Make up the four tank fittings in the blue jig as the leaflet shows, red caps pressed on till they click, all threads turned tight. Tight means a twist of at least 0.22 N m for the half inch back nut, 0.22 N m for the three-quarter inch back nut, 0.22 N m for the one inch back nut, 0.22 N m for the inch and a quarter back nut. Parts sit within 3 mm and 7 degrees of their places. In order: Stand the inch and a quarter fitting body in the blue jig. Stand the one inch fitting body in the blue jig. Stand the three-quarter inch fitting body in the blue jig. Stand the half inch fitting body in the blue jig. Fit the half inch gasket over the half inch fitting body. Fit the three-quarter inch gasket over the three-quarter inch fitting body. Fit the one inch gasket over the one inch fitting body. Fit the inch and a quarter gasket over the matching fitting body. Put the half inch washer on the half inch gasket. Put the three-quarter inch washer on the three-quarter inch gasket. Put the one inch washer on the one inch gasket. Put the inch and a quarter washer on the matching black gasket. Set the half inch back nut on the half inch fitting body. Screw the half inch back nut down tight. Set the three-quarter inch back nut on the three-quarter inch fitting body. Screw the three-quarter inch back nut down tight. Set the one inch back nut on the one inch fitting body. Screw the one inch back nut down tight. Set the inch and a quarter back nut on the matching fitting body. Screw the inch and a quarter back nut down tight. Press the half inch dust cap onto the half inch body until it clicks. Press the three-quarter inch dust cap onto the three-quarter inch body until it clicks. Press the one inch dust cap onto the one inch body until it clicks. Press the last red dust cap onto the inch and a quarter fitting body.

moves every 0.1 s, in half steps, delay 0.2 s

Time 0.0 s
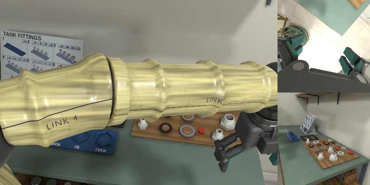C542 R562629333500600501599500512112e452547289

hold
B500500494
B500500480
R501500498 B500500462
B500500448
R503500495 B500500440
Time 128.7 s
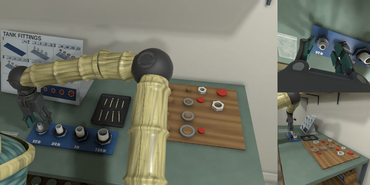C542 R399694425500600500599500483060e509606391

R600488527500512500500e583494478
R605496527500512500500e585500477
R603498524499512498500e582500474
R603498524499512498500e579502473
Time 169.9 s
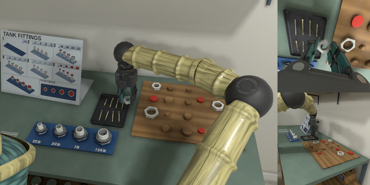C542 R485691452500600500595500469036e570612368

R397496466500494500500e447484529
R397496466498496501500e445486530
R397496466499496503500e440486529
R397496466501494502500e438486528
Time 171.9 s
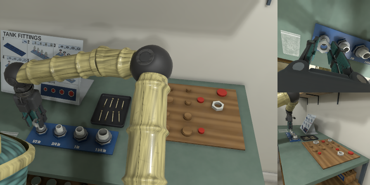C542 R397691423500600500599500483036e508603390

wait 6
R502500499
hold
hold
R500500500
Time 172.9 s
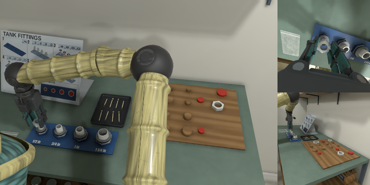C542 R398691423500600500599500483036e509603390

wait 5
R500502500
R500506500
R499508503
R499508504
R499508504
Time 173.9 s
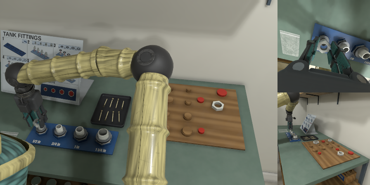C542 R398692423500600500599500483036e509603390

R499508503
R499508503
R498508501
R500508500
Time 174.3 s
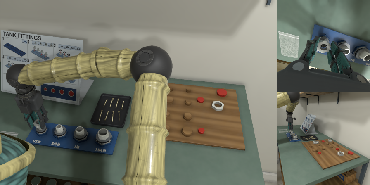C542 R398694424500600500599500483036e508604390

R500508500
R500508500e503510503
R500510500
R500510500
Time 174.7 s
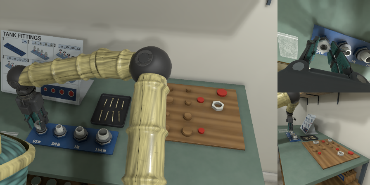C542 R398696424500600500599500483036e508604391

R499508498
R499508498
R500500500
hold
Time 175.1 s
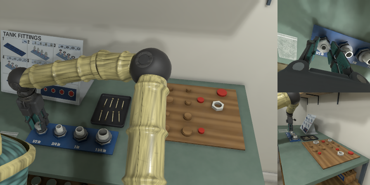C542 R397698424500600500599500483036e508606391

hold
hold
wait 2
R500500500500508500500
R500500500500546500500e493482492
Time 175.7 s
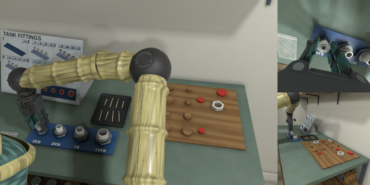C542 R397698424500600500599500483036e508606391

R500500500500586500500
R500500500500606500500e475452477
R500502500499610498500e473452476
R500502500499612498500e468452475
